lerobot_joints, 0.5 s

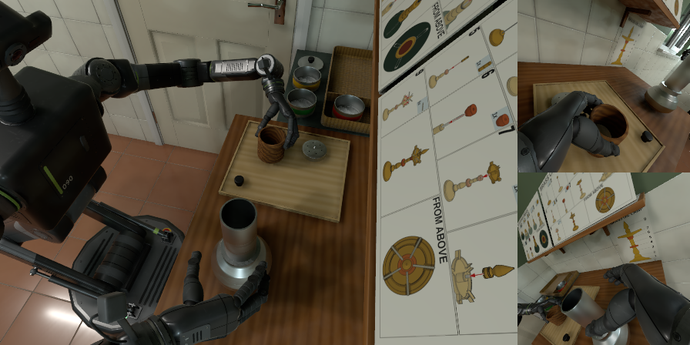R joints 95 63 -67 98 -60 43 -134, 555 -172 262, -6 91 -40, 100 7 1, 94, tips 15 -8 124, 21 102 125, 4 101 125, -13 102 121, -28 101 104. L joints 45 57 -18 86 112 -70 12, 526 288 77, -21 -80 -57, -97 25 0, 76, tips 15 -3 126, 21 -94 126, 4 -94 126, -12 -92 122, -27 -89 109. Torso joints 193. Base. Camera 643 -343 760, -14 58 -80, 97 26 2
{"right_j1.pos": 94.8, "right_j2.pos": 63.3, "right_j3.pos": -66.6, "right_j4.pos": 97.8, "right_j5.pos": -60.3, "right_j6.pos": 43.3, "right_j7.pos": -133.6, "right_grip.pos": 98, "right_thumb_x.pos": 15.4, "right_thumb_y.pos": -7.6, "right_thumb_z.pos": 123.9, "right_index_x.pos": 20.8, "right_index_y.pos": 101.8, "right_index_z.pos": 125.2, "right_middle_x.pos": 3.7, "right_middle_y.pos": 101.3, "right_middle_z.pos": 125.1, "right_ring_x.pos": -12.9, "right_ring_y.pos": 101.9, "right_ring_z.pos": 121.5, "right_little_x.pos": -27.6, "right_little_y.pos": 101.0, "right_little_z.pos": 103.8, "left_j1.pos": 44.7, "left_j2.pos": 57.0, "left_j3.pos": -17.9, "left_j4.pos": 86.5, "left_j5.pos": 111.5, "left_j6.pos": -70.5, "left_j7.pos": 12.2, "left_grip.pos": 79, "left_thumb_x.pos": 14.9, "left_thumb_y.pos": -2.8, "left_thumb_z.pos": 126.3, "left_index_x.pos": 21.0, "left_index_y.pos": -94.2, "left_index_z.pos": 126.1, "left_middle_x.pos": 4.4, "left_middle_y.pos": -93.6, "left_middle_z.pos": 125.8, "left_ring_x.pos": -12.4, "left_ring_y.pos": -91.6, "left_ring_z.pos": 121.6, "left_little_x.pos": -26.5, "left_little_y.pos": -89.2, "left_little_z.pos": 109.1, "t1.pos": 192.9, "forward.pos": 0.0, "left.pos": 0.0, "turn_left.pos": 0.0}

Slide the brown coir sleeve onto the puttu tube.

{"right_j1.pos": 94.8, "right_j2.pos": 63.3, "right_j3.pos": -66.6, "right_j4.pos": 97.9, "right_j5.pos": -60.3, "right_j6.pos": 43.3, "right_j7.pos": -133.5, "right_grip.pos": 98, "right_thumb_x.pos": 15.2, "right_thumb_y.pos": -8.3, "right_thumb_z.pos": 124.1, "right_index_x.pos": 20.9, "right_index_y.pos": 102.6, "right_index_z.pos": 125.2, "right_middle_x.pos": 3.7, "right_middle_y.pos": 101.5, "right_middle_z.pos": 124.9, "right_ring_x.pos": -12.9, "right_ring_y.pos": 102.0, "right_ring_z.pos": 121.4, "right_little_x.pos": -27.9, "right_little_y.pos": 100.8, "right_little_z.pos": 104.0, "left_j1.pos": 55.8, "left_j2.pos": 56.2, "left_j3.pos": -22.2, "left_j4.pos": 97.8, "left_j5.pos": 103.2, "left_j6.pos": -67.3, "left_j7.pos": 34.4, "left_grip.pos": 64, "left_thumb_x.pos": 15.7, "left_thumb_y.pos": -24.4, "left_thumb_z.pos": 126.5, "left_index_x.pos": 20.6, "left_index_y.pos": -78.6, "left_index_z.pos": 127.1, "left_middle_x.pos": 4.3, "left_middle_y.pos": -85.4, "left_middle_z.pos": 125.6, "left_ring_x.pos": -12.5, "left_ring_y.pos": -91.4, "left_ring_z.pos": 121.6, "left_little_x.pos": -28.0, "left_little_y.pos": -93.5, "left_little_z.pos": 107.6, "t1.pos": 192.9, "forward.pos": 0.1, "left.pos": 0.0, "turn_left.pos": 0.0}
